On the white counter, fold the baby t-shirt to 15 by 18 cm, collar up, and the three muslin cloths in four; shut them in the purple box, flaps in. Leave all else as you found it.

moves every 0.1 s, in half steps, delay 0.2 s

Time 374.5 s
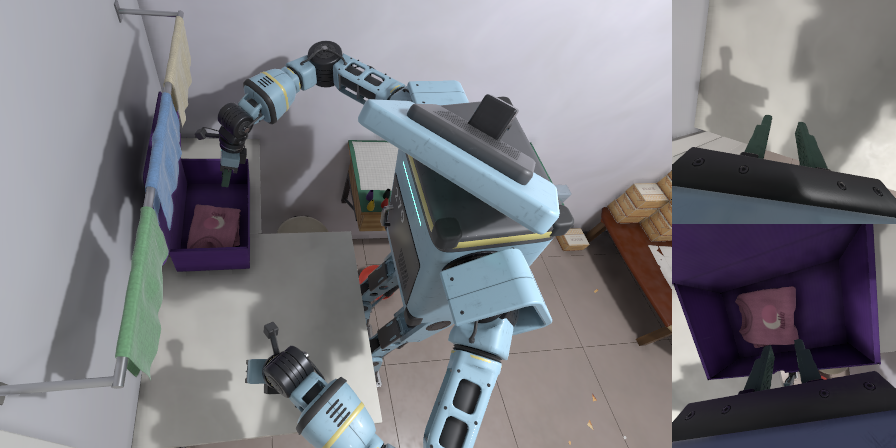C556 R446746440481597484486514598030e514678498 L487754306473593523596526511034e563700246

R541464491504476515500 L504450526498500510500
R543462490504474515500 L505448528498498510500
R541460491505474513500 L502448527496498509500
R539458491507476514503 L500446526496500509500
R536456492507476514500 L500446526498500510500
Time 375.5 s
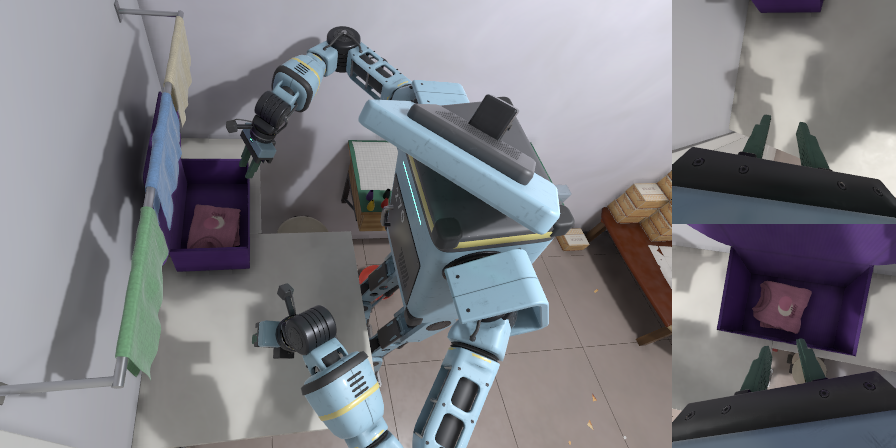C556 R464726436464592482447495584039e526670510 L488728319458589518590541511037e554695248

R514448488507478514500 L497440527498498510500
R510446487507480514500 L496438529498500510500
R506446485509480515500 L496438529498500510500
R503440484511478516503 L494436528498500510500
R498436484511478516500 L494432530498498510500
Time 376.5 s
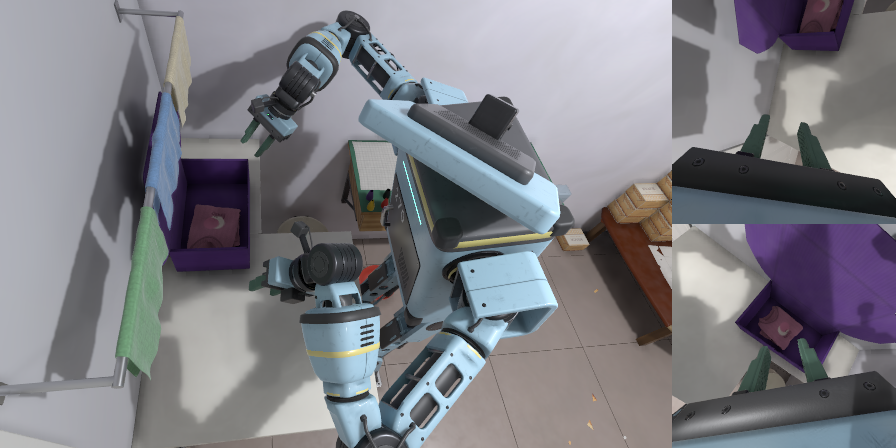C556 R469694428447582480423463553042e527659510 L485693334440579512580559510041e533682261

R497420481516478518500 L485420530497498512500e476420525
R497420481516478518500 L483422530497498512500e481422529
R495420482514478517500 L481424529497500512500e485432529
R495426482513480514500 L482428527498500510500e491434527
R495428482513480514500 L482430527498498510500e495436526
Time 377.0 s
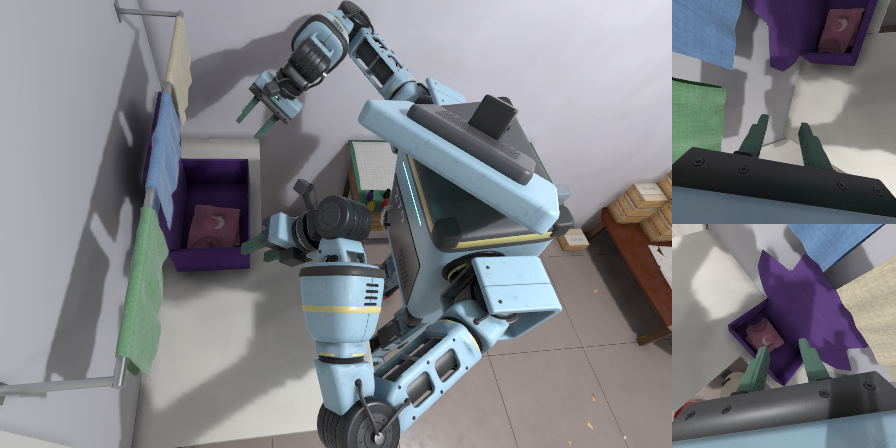C556 R468672424438575479422444529042e525650506 L481671342432573509573568509043e526662268

R496430485513482514503 L481432524498498510500e494446530
R495434487512484514500 L481436524499500508500
R493444486510488511500 L480444522499500506500
R488448486509490510500 L479446519499500506500
R487450486509490510500 L476450516
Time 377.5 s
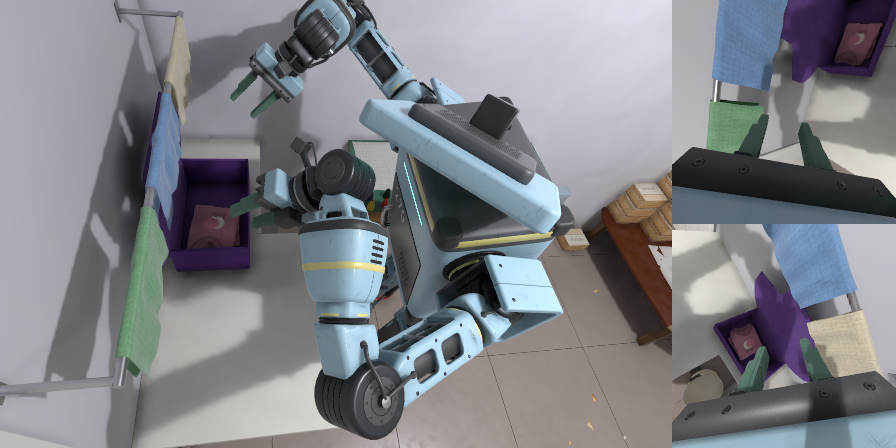C556 R467654419433570476427432509045e523643501 L476654349426567507568573508043e524649276

R482452486507492509500 L472452514500500504500
R473452486507492509500e492476477 L469452515
R466456488507492509500e494476478 L466456514498500504500
R464460487508494508500e489482476 L464460513
R462468486506496507500e487486475 L463468510
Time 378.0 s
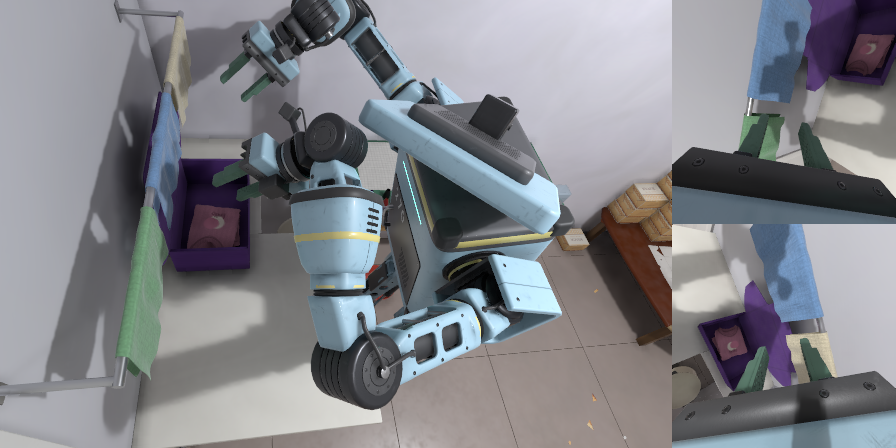C556 R462640416429566476433426497045e521637495 L469640353424565507565575508043e523642284

R462480488502498505500 L462480508501500503500
R462490488501498503500 L461490505
R462500488 L461500505
R461506490 L459506504
R458510491 L457510503
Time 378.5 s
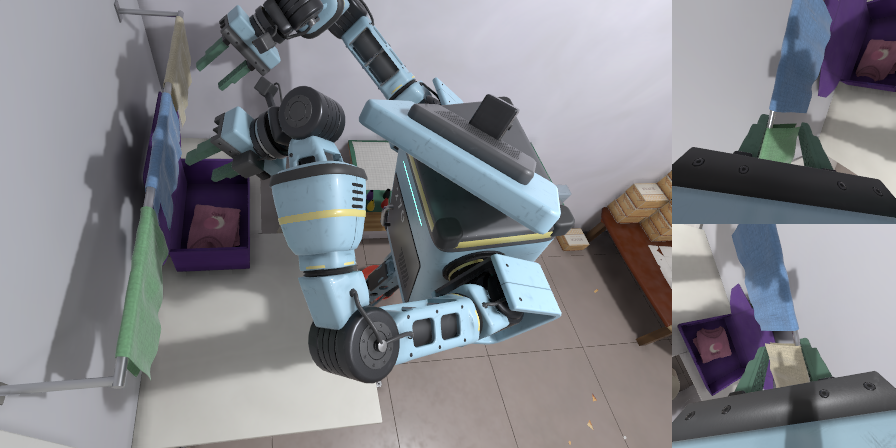C556 R452634412427564475436424492045e517635488 L458634356423564507564576508043e521640290

R456516492 L456518501
R456524492 L454522500
R468522493 L466520498
R486510496 L486510498
hold
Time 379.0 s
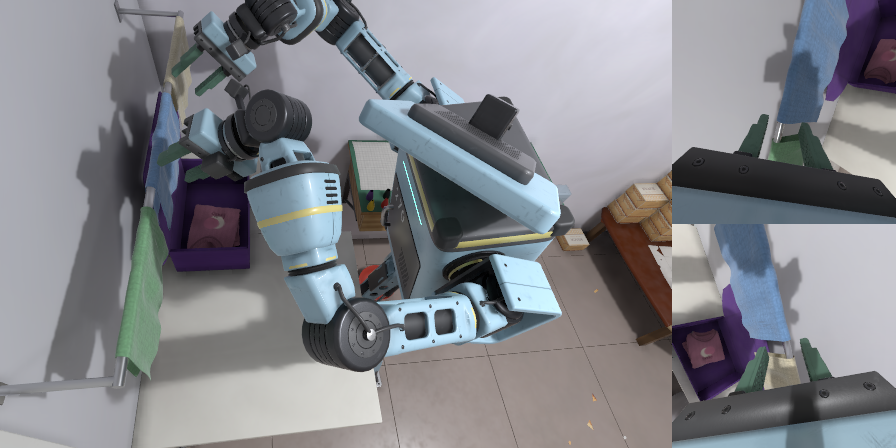C556 R440639410427564475436424492045e513637484 L447638356423564507564576508043e519643293

hold
R498502499 L499502502
R485512495 L487512501
R476520490 L474522500
R472522488 L472526499
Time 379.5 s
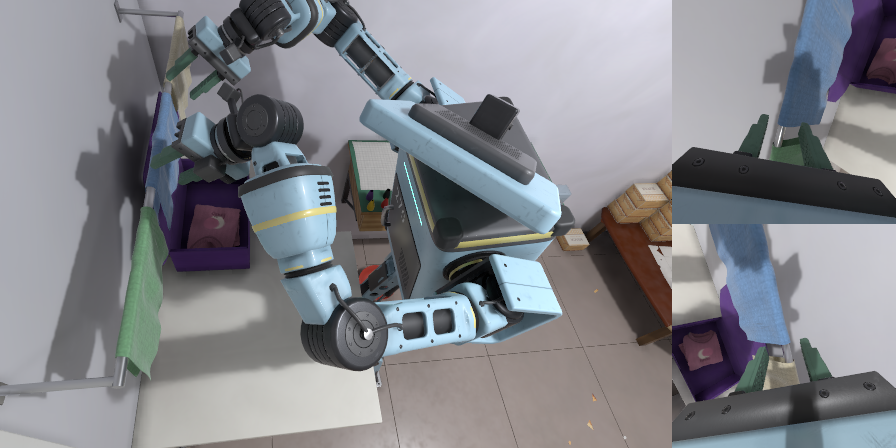C556 R439639409427564475436424493045e512638484 L446639356423563507564577508043e518643293

R477522488 L476522500
R480518491 L478518499
R483516493 L482516501
R485514494 L484514502
R487512494 L487512501
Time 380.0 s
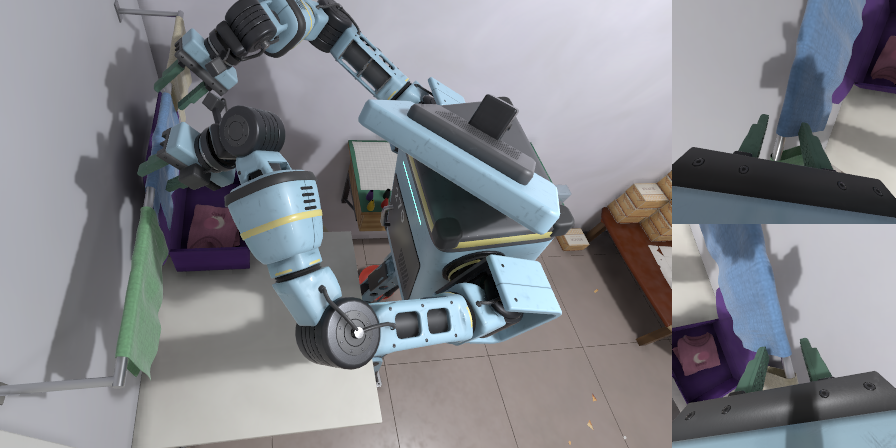C556 R433645406427564475436424493045e509640481 L439645356423563507564577508043e517647294

R491506496 L492508499
L496504500
R500500500
R500500500
R500502500502500501497 L500500500500500500497
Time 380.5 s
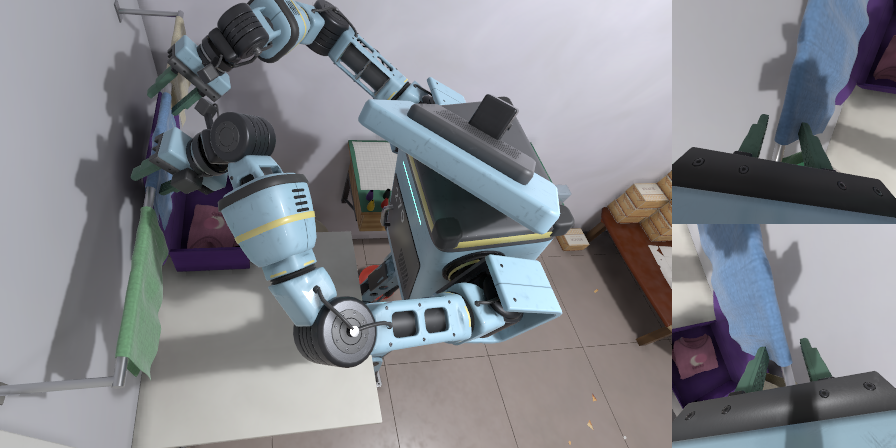C556 R430647405427564475436424493045e508641480 L436647356423563507564577508043e516648295

hold
R500500500500500500497 L501500498500500500497
hold
R500498500500500500497 L500500500500500500497
hold
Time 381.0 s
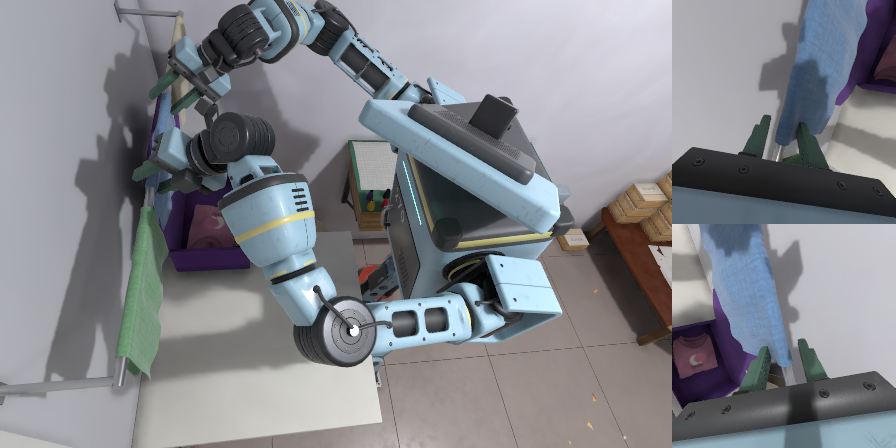C556 R430647405427564476436424492039e508641480 L437647356423563507564577508037e516648294

R500500500500500500497 L500500500500500500497
hold
R500500500500500500497 L500500500500500500497
hold
R500500500500500500497 L500500500500500500497
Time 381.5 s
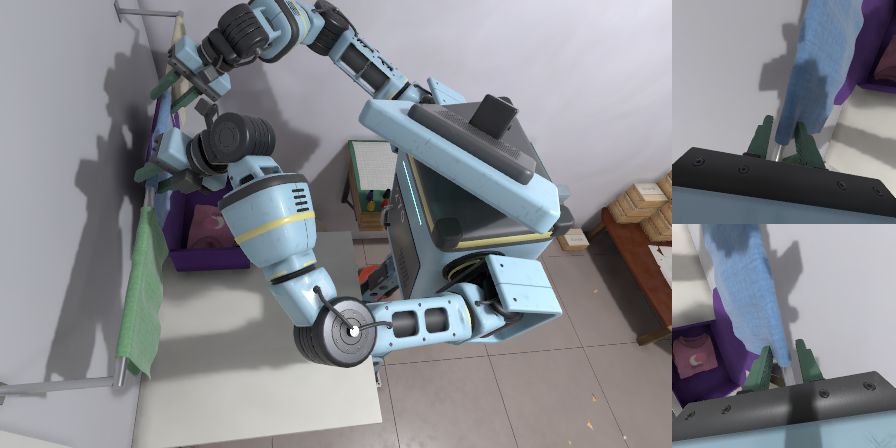C556 R430647405427564476436424492030e508641479 L437647356423563507564577508028e516648294

hold
R500500500500500500497 L500500500500500500497
hold
R500500500500500500497 L500500500500500500497
hold
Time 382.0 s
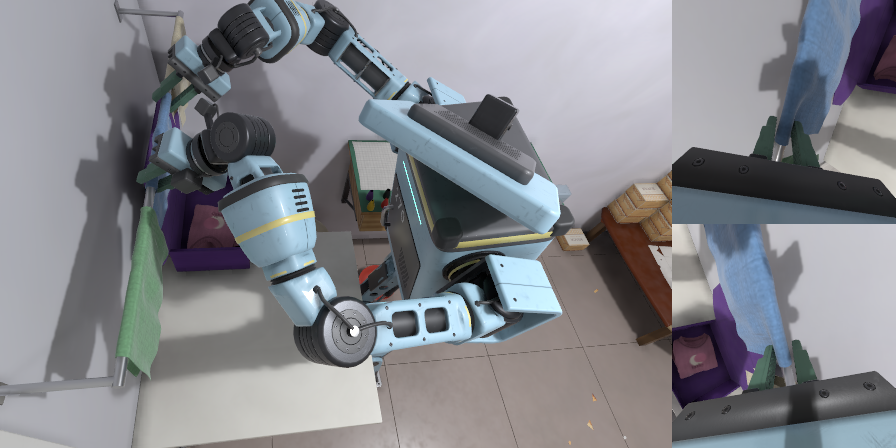C556 R430647405427564476436424492024e508641479 L437647356423563507564577508022e516648295

R500500500500500500497 L500500500500500500497
hold
R498498499499500502497 L500498500500500500497
hold
R498498499499500502497
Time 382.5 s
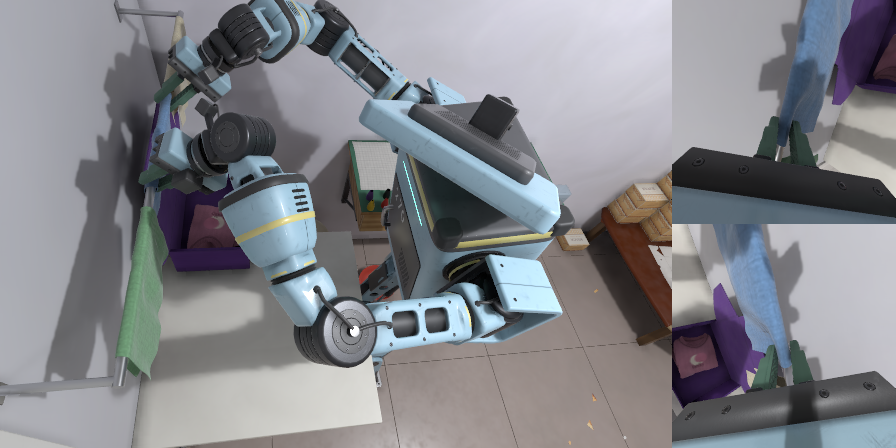C556 R431647405427564476436424492017e508641480 L437648356423564507564576508016e516648294

hold
hold
hold
hold
hold
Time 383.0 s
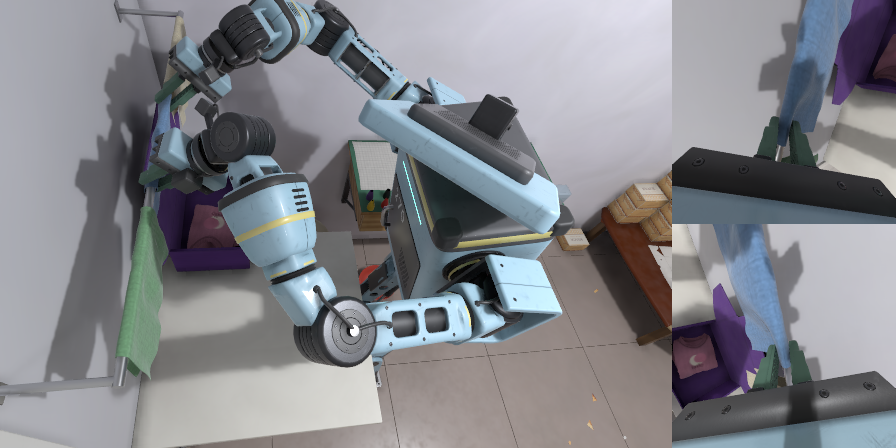C556 R431647405427563476436423492016e508641480 L437648356423564507564576508016e516648295

L498496499
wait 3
R500496500 L502494501
R502494501 L504492502
R504492500 L504490500
R506490501 L506490501
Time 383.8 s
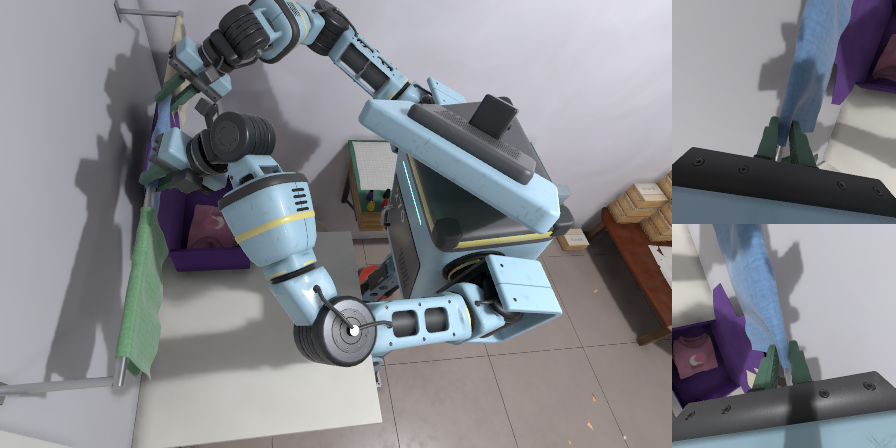C556 R431647405427564476436423492016e508641480 L437647356424564507565576508016e516647295

R508488501 L506488501
R508488501 L506488501
R506490501 L504490500
R504492500 L504492500
R506488501 L505492498
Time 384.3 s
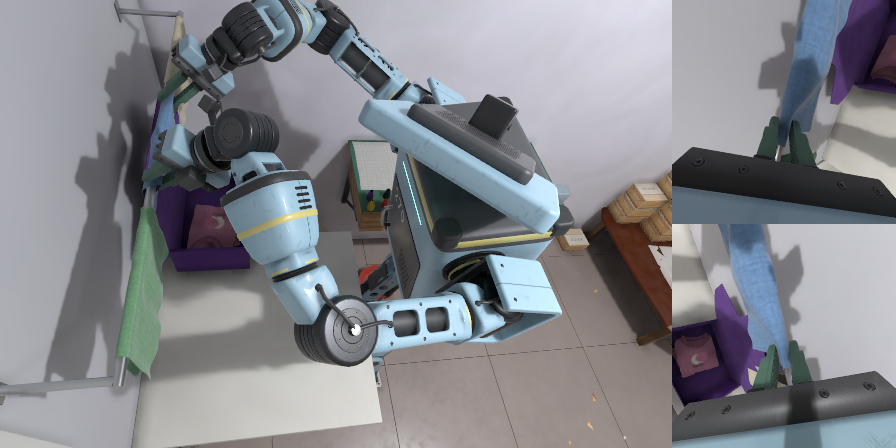C556 R432646405427564476436424492016e509640480 L438646357424564507565576508016e516647295

R506486501 L505490498
R504488502 L505490498
R497504501500500500497 L499502497500500500497
R496512498 L496508500
R500504500501500498497 L500500500500500500497
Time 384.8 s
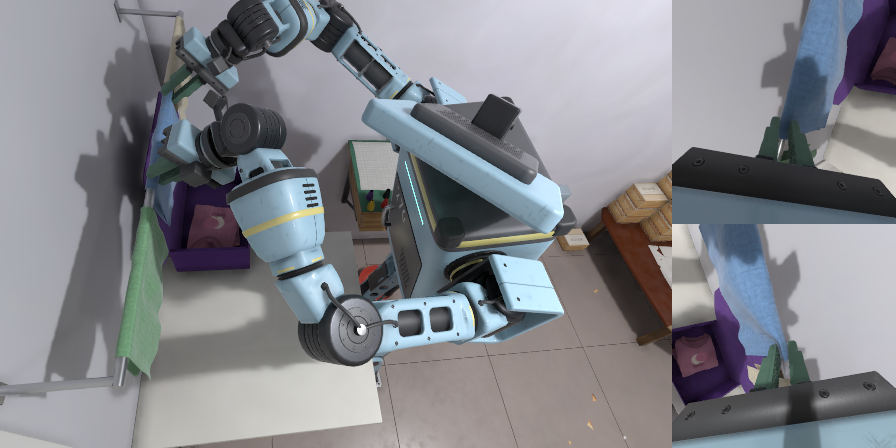C556 R434643406426563475437423492011e510639480 L440644356423564507564576508011e517646294

L502498501
R498502499500500500497 L500498500499500502497
hold
hold
L498500499
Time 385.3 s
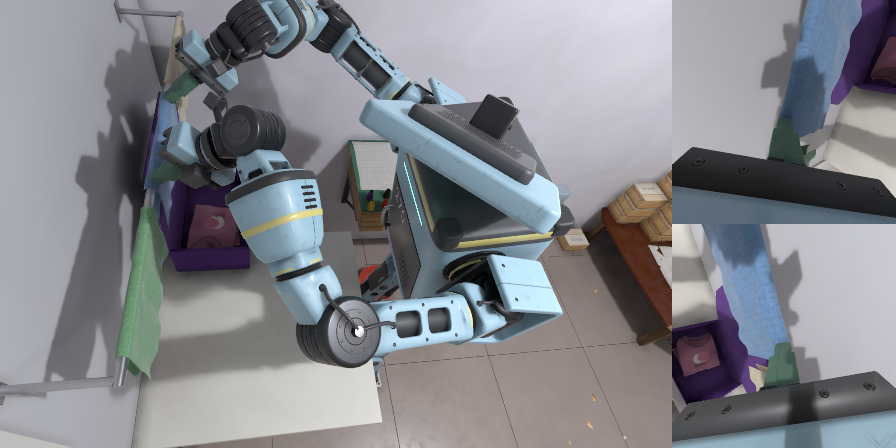C556 R434644406427563475436423492000e510639481 L440644357423563507564577508000e517646294

hold
hold
L500500500
hold
hold
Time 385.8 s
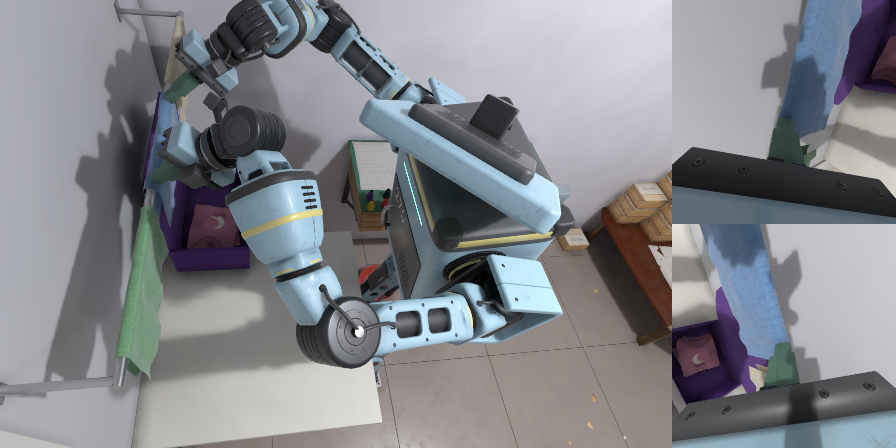C556 R434644406427563475436423492000e510639481 L440644356423563507563577508000e517646294

hold
hold
hold
R502500501500500500518 L502498501500500500518
R504500502500500500536 L504496502500500500536
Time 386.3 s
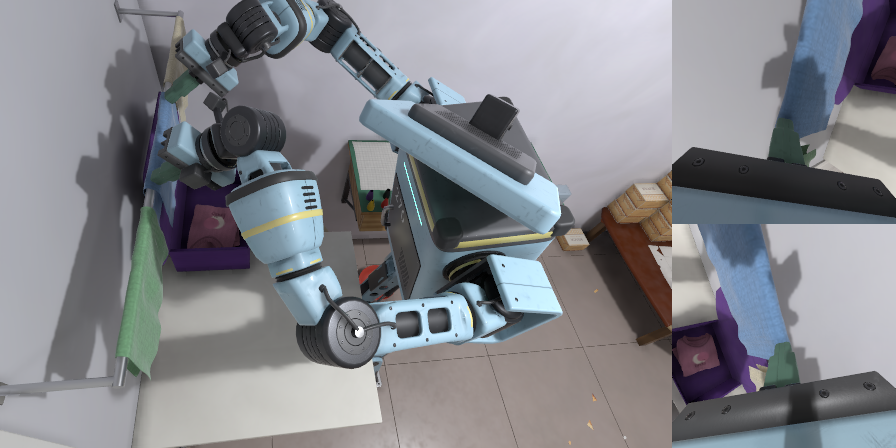C556 R434644406427563475436423492000e510639481 L440644356423563507563577508000e517646294

R504498502 L504496500
L504496500
R503498499
hold
R498502499 L497502501
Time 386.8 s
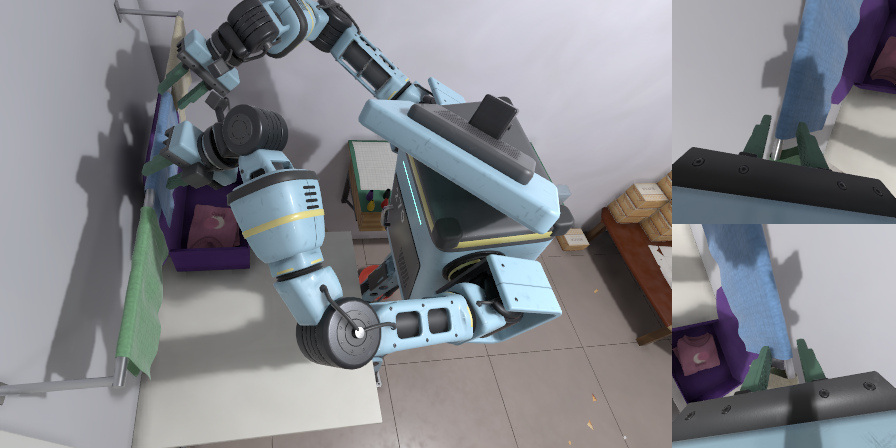C556 R435644406427563475436423492036e510639481 L441644356423563507563577508036e517646294

R494504499 L494506499
R487510499 L489510500
R484514497 L484514497
R482516497 L481516498
R479516498 L479518498
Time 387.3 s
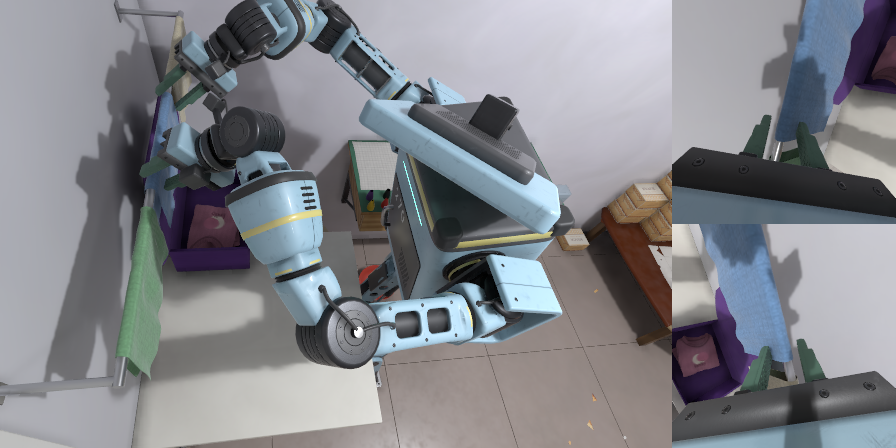C556 R433646405427563475436423492036e509640480 L439646356423563507563577508036e517647294

R478516499 L479518498
R478518499 L479518498
R481518498 L479516498
R484514497 L482514497
R488510497 L487512499
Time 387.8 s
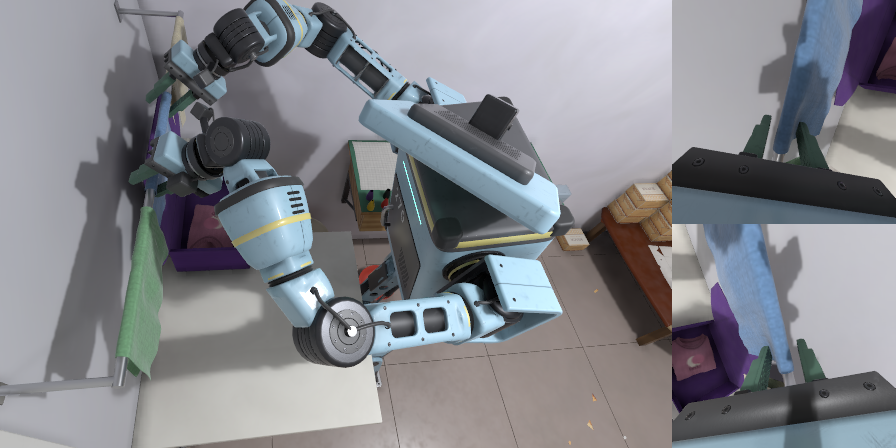C556 R427650405427564475436423492036e507643479 L433650356423563507564577508036e515649295

R492506499 L494508499
hold
hold
R500500500500500500497 L500498500500500500497
hold
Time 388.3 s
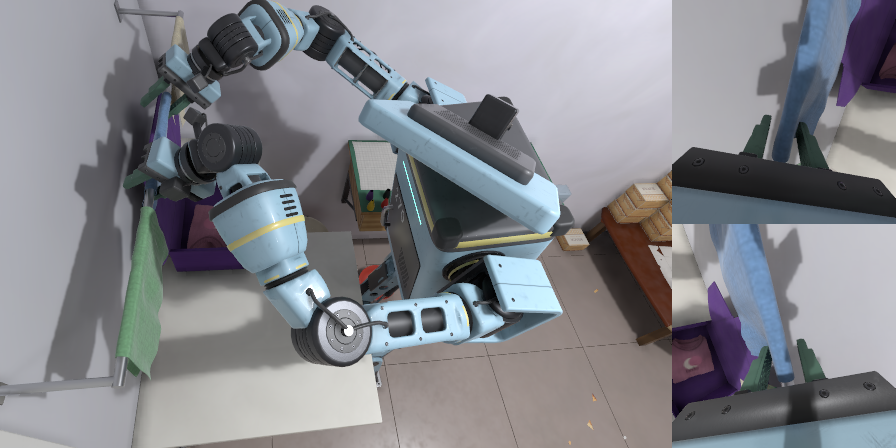C556 R425652405427563475436423492036e506644478 L432652355423563507564577508036e515650295

R500502500500500500497 L500500500500500500497
hold
R500500500500500500497 L500500500500500500497
hold
R500500500500500500497 L500500500500500500497
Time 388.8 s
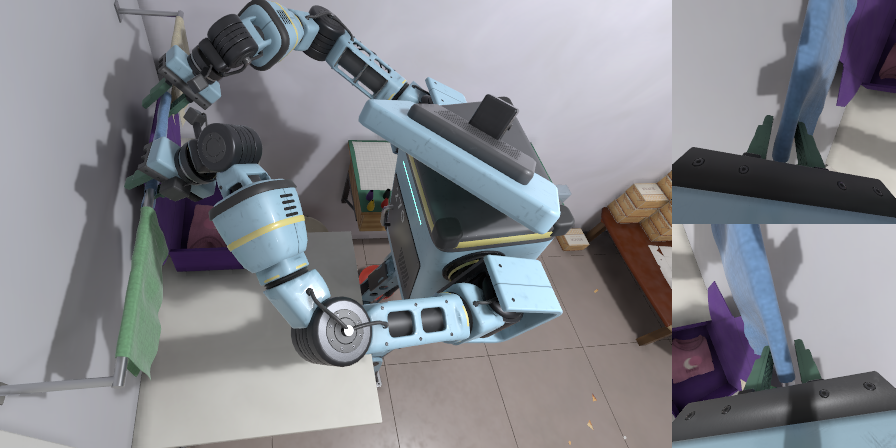C556 R425652405427563475436423492027e506644478 L431652355423563507564577508028e515650295

hold
R500500500500500500497 L500500500500500500497
hold
R500500500500500500497 L500500500500500500497
hold
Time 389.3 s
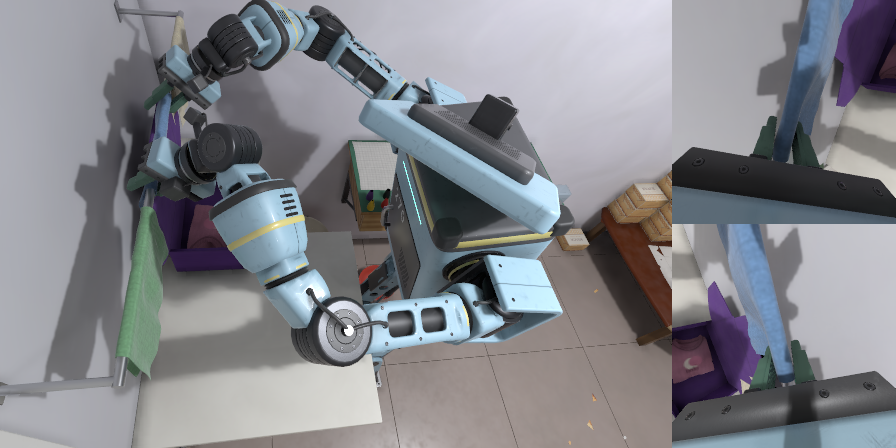C556 R425652405427563475436423492021e506644478 L431652355423563507564577508022e515650295

R500500500500500500497 L500500500500500500497
hold
L500500500500500500497
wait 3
R502498501 L502498501
R504496502 L504496502
R506494501 L506494501
R508492501 L508492501
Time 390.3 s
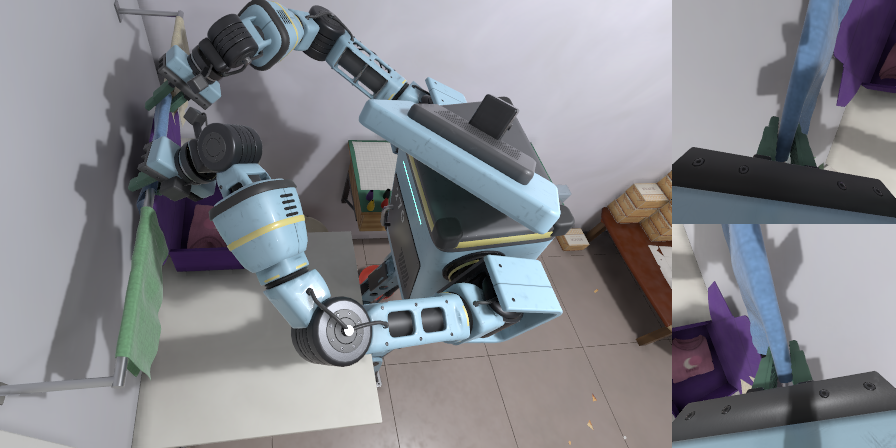C556 R425652405427564475436423492017e506644478 L432652355423563507564577508017e515650295

R508492501500500500497 L508492501
R508494501 L508492501
R506494501 L508492501
R509492499 L508492501
R511490500 L509492499
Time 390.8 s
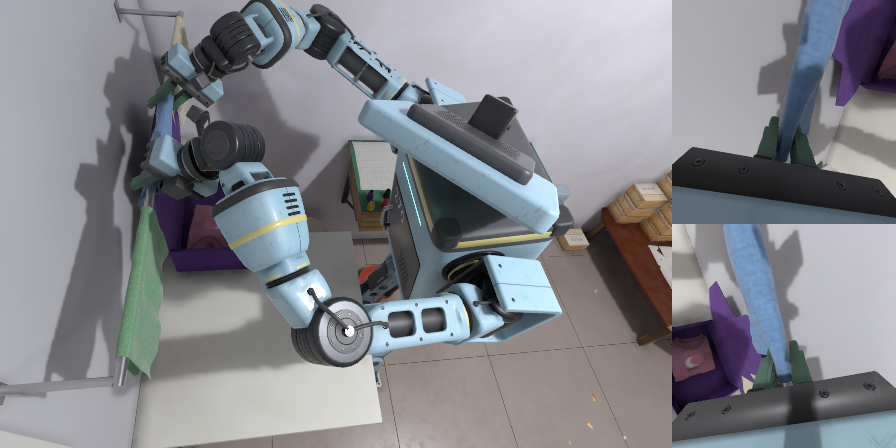C556 R427651405427564476436424492016e507643479 L433651356423563507564577508016e515649295

R510490502 L509492499
R508494501 L506494501
R508492501 L506494501
R508492501 L506492501
R508490501 L509492499
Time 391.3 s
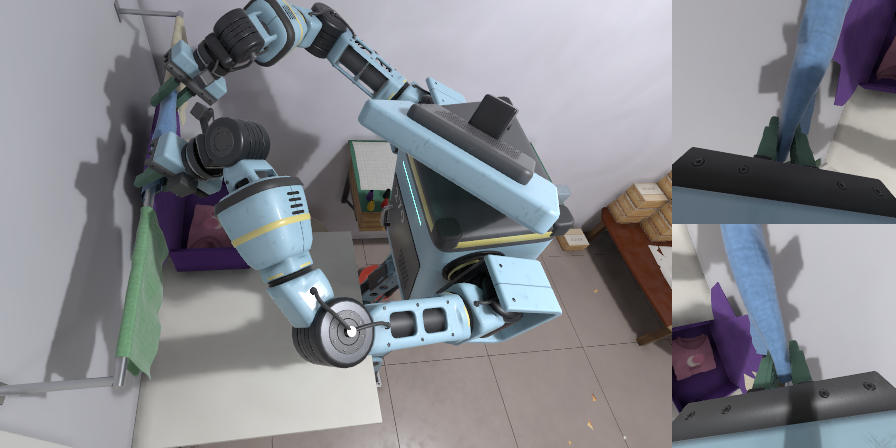C556 R428649405427564475436423492016e507642479 L434649356423563507564577508016e516649295

R508490501 L509492499
R506492501 L506492501
L504496500
hold
hold
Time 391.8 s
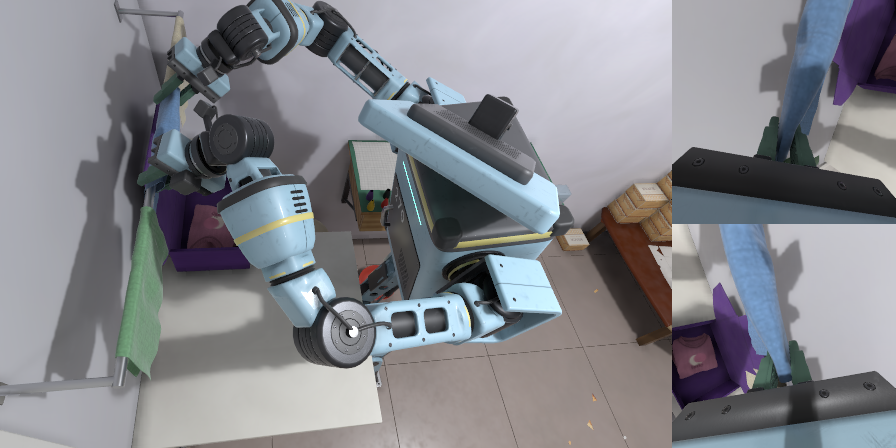C556 R430648405427564476436424492016e508642480 L436648356423563507564577508016e516648294

hold
hold
hold
hold
R504494500 L504496500
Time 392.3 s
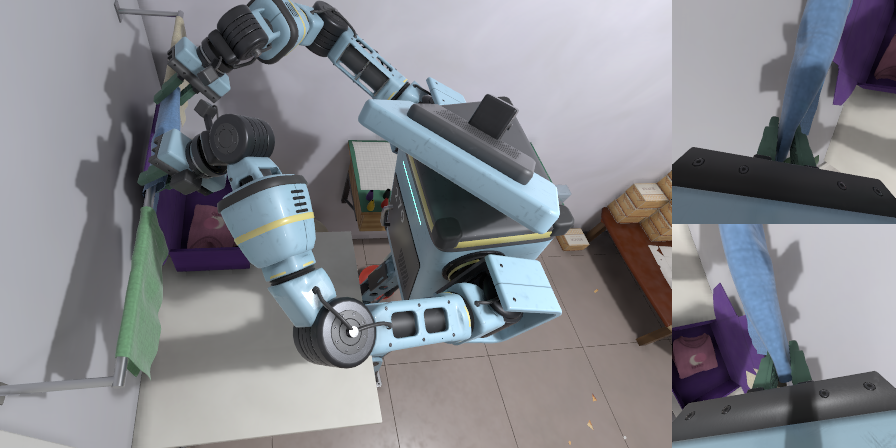C556 R430648405427564475436424492016e508642480 L436648356423563507564577508016e516648294

R506492501 L506494501
R506492501 L508492501
R506492501 L508492501
R508490501 L509492499
R508490501 L507492499
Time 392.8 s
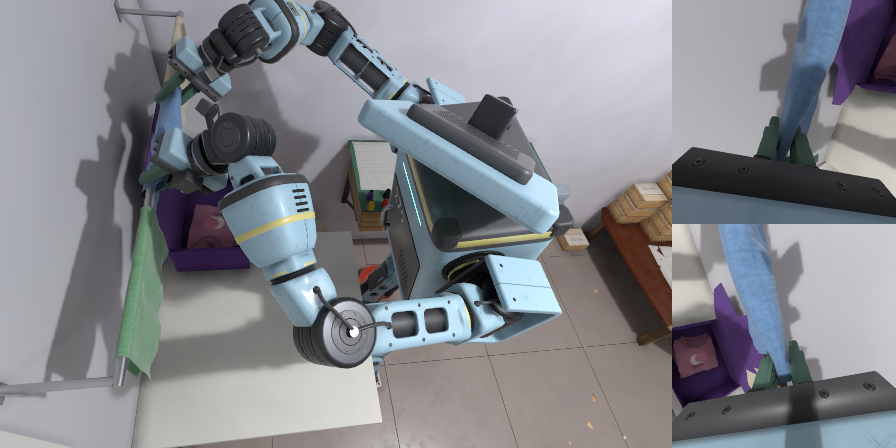C556 R431647405427564475436424492016e508641480 L437647356423563507564577508016e516647294

R506492501 L506492501
R506492501 L506494501
R506492501 L506494501
R504492500 L506494501
R504492500 L506494501
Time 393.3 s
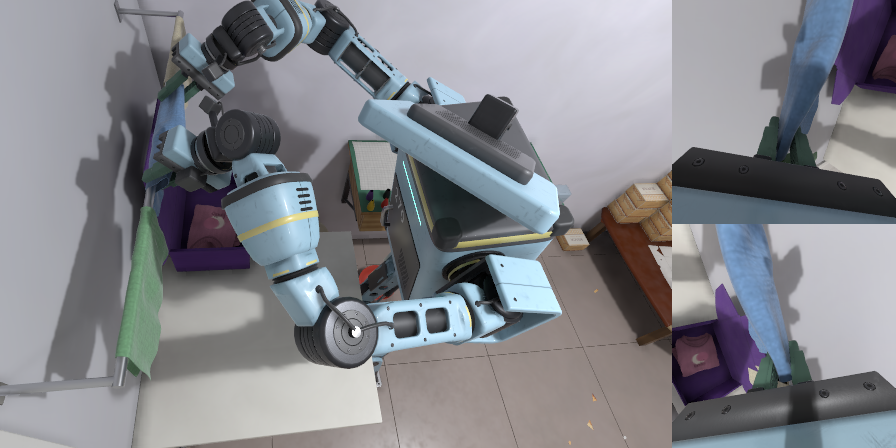C556 R433646406427564476436424492016e509641480 L438646356423563507564577508016e517647294

hold
R502496501499500502497 L501498498500500500497
R498504499500500500497 L498502499
R500502500 L500500500500500500497
R500500500500500500497 L502498501500500500500
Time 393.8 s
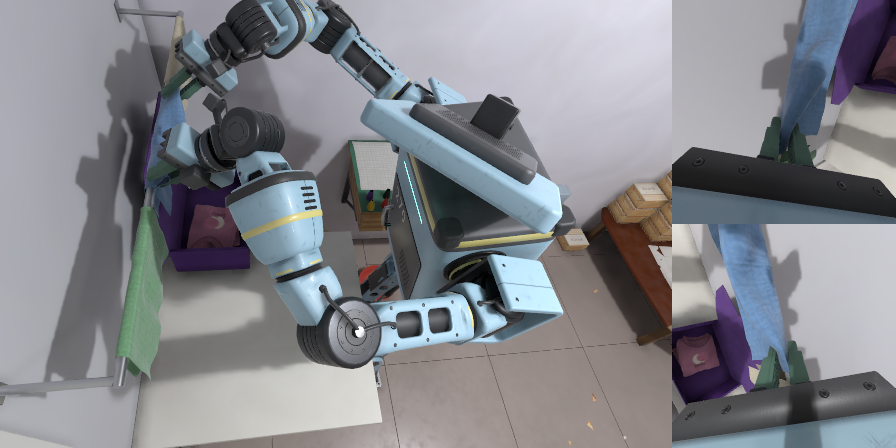C556 R434644406427563475436423492011e509640481 L440645356423563507564577508012e517646294

R500498500 L502498501
R500500500500500500497 L502496501
R503498499 L504496502
R504498500 L506494502
R506496501 L506492501
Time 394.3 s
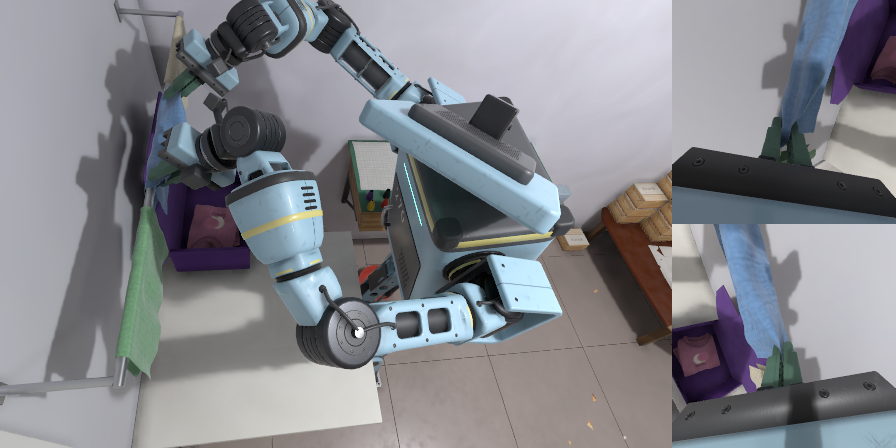C556 R434644406427563475436423493002e509640481 L440645356423563507564577508010e517646294

R508494501 L506492501
R508492501500500500507 L508492501
R506492501 L508492501
R504496500
R503498499
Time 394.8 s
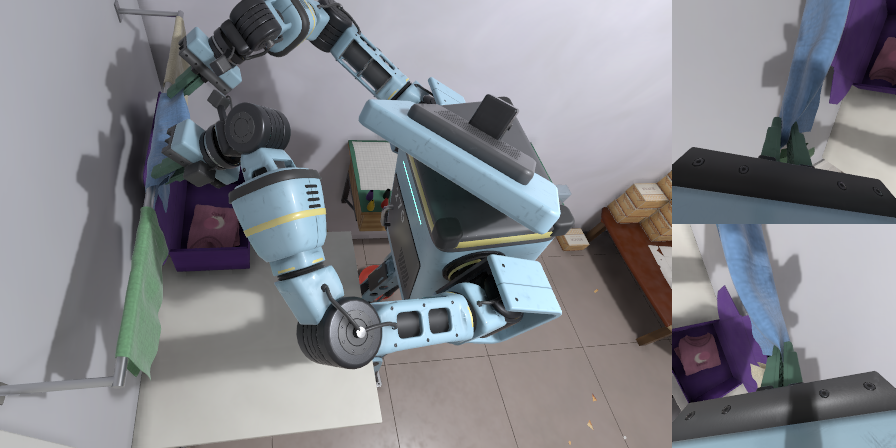C556 R436642406427563475436423492003e510639481 L442643357423563507564577508010e517645293

hold
hold
hold
hold
hold
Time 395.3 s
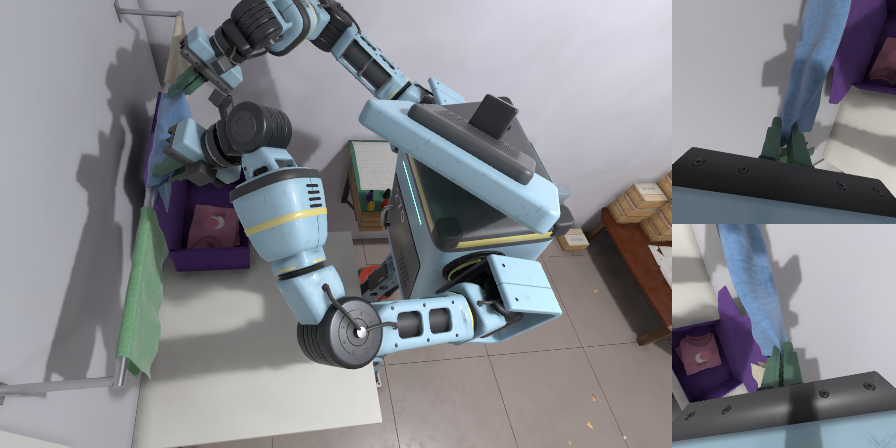C556 R436642406427564475436423492003e510639481 L442643357423563507564577508010e517645293

hold
hold
hold
hold
hold
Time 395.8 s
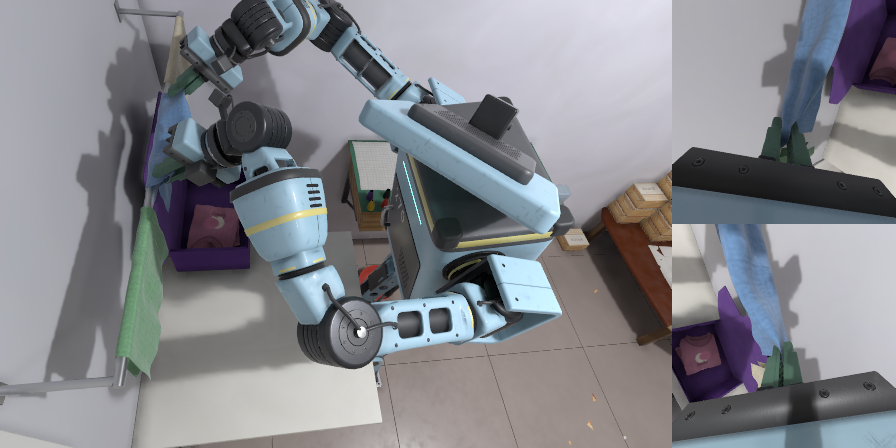C556 R436642406427563475436423492003e510639481 L442643357423563507564577508010e517645293

R500500500500500500490 L500500500500500500495
L502500501500500500495
hold
R502498501
L501498498
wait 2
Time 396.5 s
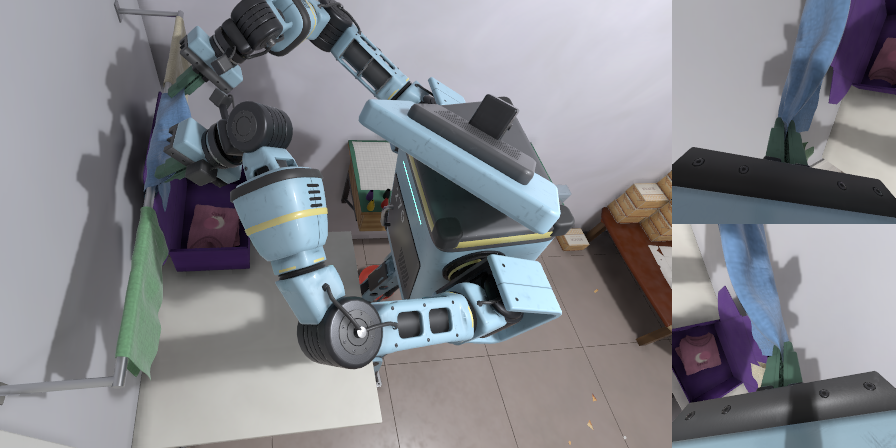C556 R437642406427563475436423492002e510639481 L443643357423563507564577508003e518645293

hold
hold
hold
hold
hold
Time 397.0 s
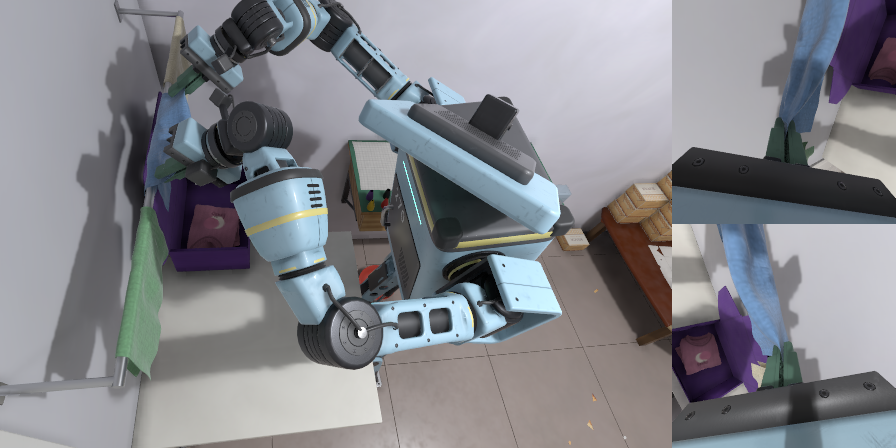C556 R437642406427563475436423492002e510639481 L443642357423563507564577508003e518645293

L499502502
hold
L500500500
hold
hold
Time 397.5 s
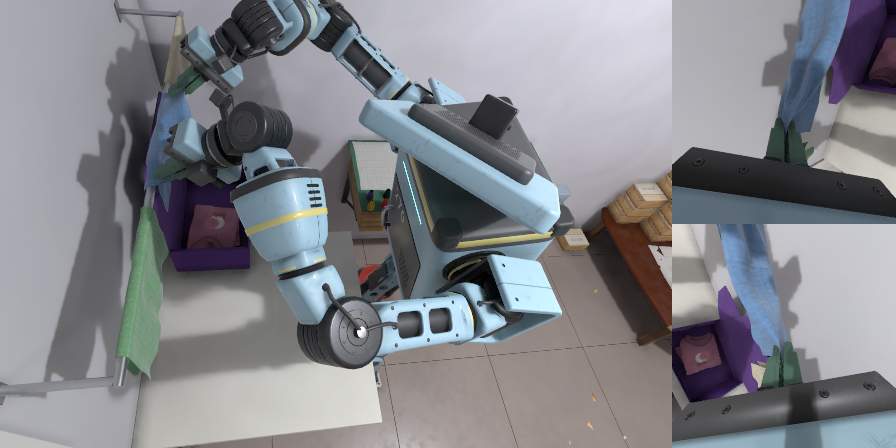C556 R437642406427563475436423492002e510639481 L443643357423563507564577508003e517645293

hold
hold
hold
hold
hold
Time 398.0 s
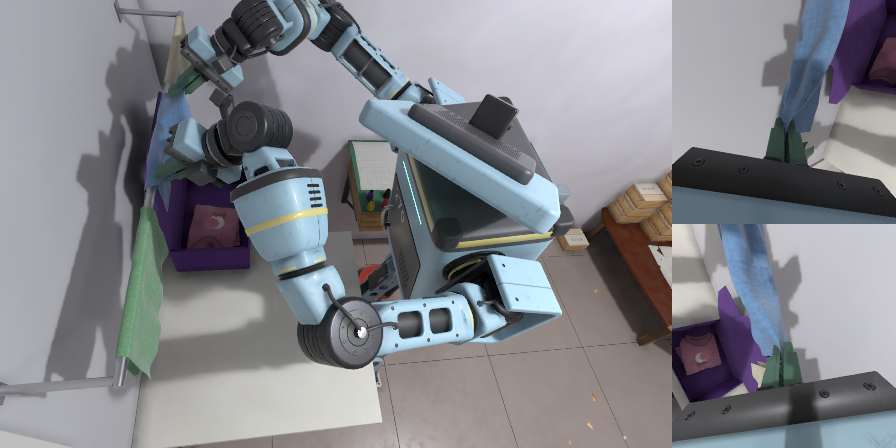C556 R437642406427563475436423492002e510639481 L443643357423563507564577508003e518645293

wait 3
R508494501 L510494502501500498500
R519490502501500498500 L518490503
R525488502 L523486503499500497500
R524490504502500496500 L523490503
R523492503 L523492503501500498500
R521494502499500497500 L521494502502500496500
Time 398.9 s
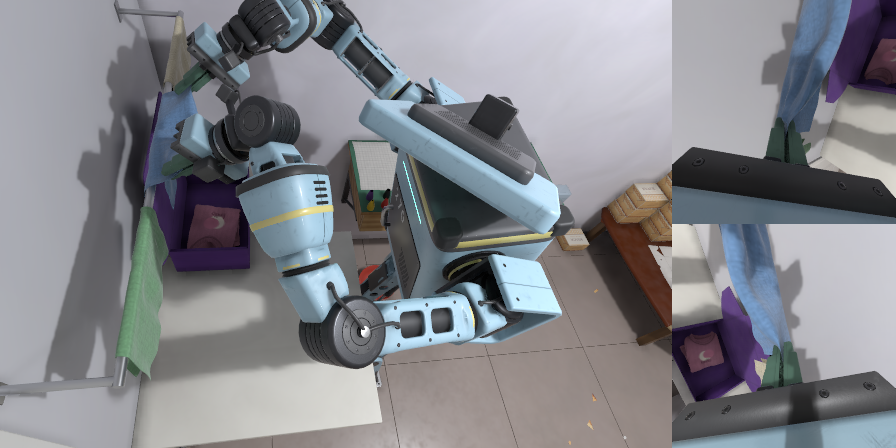C556 R441640407428565476435424492002e511638482 L447640357424565507565576507003e518643293

R521496502499502497500 L521496502
R523498503 L523496503499500497500
R523500501502500496500 L525500502499500497500
R523502501e508492506 L525502502502500496500
R523504501e510494511 L525506502
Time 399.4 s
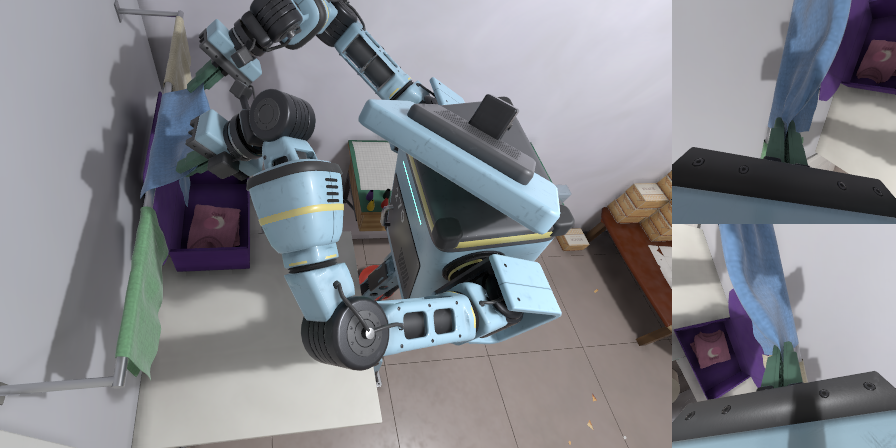C556 R447639407429566476433426492002e513637484 L453639358425566507567574508003e519641292

R523506501499500497500 L526508500501500498500
R523510501500500496500 L526510500499500497500
R526510500 L527508503500500496500
R524512500502500496500 L525512502
R523514501500500496500 L523514501
